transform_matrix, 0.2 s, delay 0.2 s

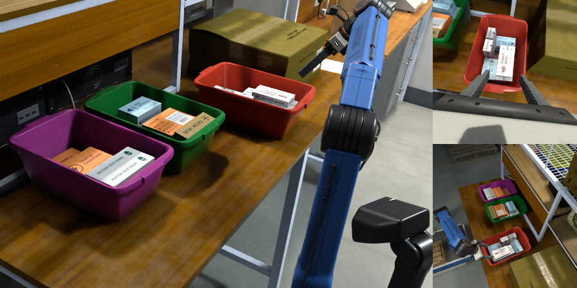R 567 -643 229, 58 5 -81, 6 -100 -2, 86. Camera 102 861 832, 39 -76 -51, -86 -50 9
matrix: 0.813 0.058 0.579 0.567 0.033 -0.998 0.053 -0.643 0.581 -0.024 -0.814 0.229; gripper: 0.086

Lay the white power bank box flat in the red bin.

done
